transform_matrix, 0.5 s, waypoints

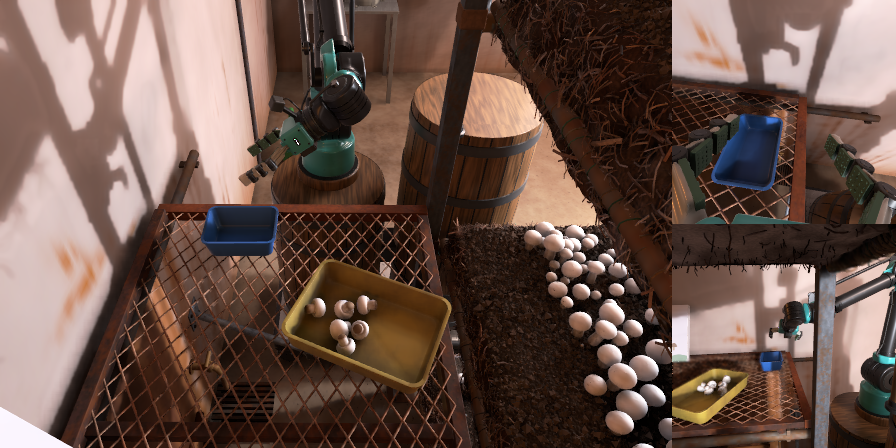R 373 392 1089, 82 10 -56, 2 -99 -15, 116. Camera 180 1212 1714, 0 -72 -70, -100 -1 0
matrix: 0.565 0.018 0.825 0.373 -0.114 -0.988 0.100 0.392 0.817 -0.150 -0.557 1.089; gripper: 0.116

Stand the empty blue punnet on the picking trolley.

done
